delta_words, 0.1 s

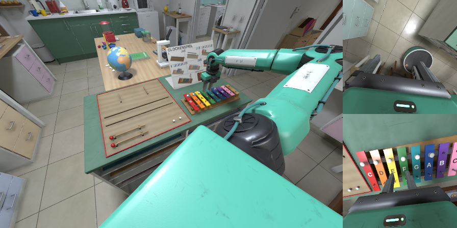R 234 471 637, 1 100 1, 91 -1 40, 32. L -590 260 -132, 0 100 0, 69 0 72, 110. Base. Head -46 48. Camera 579, 0 75 67, 100 0 0

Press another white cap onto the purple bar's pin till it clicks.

R left 40 down 3 near 34 tipaway 0 L right 0 tipaway 0 B500500500
